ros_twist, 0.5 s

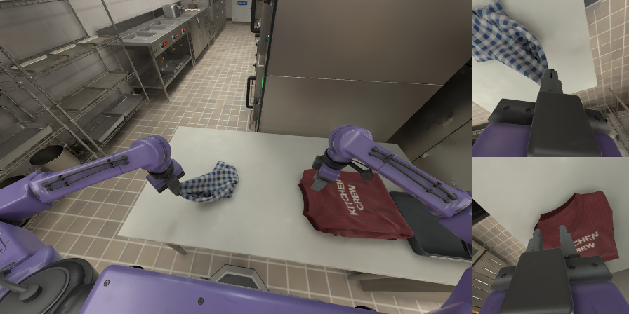R 461 -240 193, 0 0 -100, 94 -34 0, 36. L 367 262 180, 2 0 -100, -82 57 -1, 2. Base. Head 8 50. Camera 127 11 689, 64 9 -77, 14 -99 0

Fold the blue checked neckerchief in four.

right_twist: {linear: {x: 0.000, y: 0.000, z: 0.000}, angular: {x: 0.00, y: 0.00, z: 0.00}}
right_gripper: {position: 0.036}
left_twist: {linear: {x: -0.010, y: 0.010, z: -0.008}, angular: {x: 0.00, y: 0.02, z: 0.01}}
left_gripper: {position: 0.000}
cmd_vel: {linear: {x: 0.000, y: 0.000}, angular: {z: 0.000}}
head: {pan: 0.00, tilt: 0.00}
